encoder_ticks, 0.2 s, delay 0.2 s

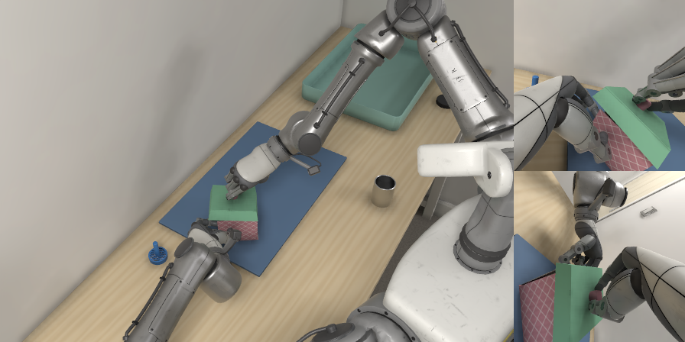R joints 121 41 -127 120 147 19 -63, 599 19 928, 47 22 -86, -6 98 21, 8, tips 16 33 134, 17 65 135, 7 48 67, -11 47 60. L joints 41 58 -51 124 -161 46 -55, 584 75 863, 27 -81 -53, -95 -32 1, 16, tips 15 -25 122, 18 -67 124, 7 -46 78, -11 -44 70. Torso joints 642. Base. Camera -59 542 1850, 52 -47 -71, -68 -74 -1
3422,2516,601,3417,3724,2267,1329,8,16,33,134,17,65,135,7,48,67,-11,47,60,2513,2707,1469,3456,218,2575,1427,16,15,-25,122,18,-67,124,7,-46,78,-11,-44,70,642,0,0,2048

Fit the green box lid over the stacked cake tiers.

3427,2522,602,3418,3700,2235,1327,0,19,45,131,19,54,132,7,48,68,-11,47,60,2513,2707,1469,3456,218,2576,1428,15,15,-25,122,18,-69,123,7,-47,78,-11,-44,70,642,0,0,2048
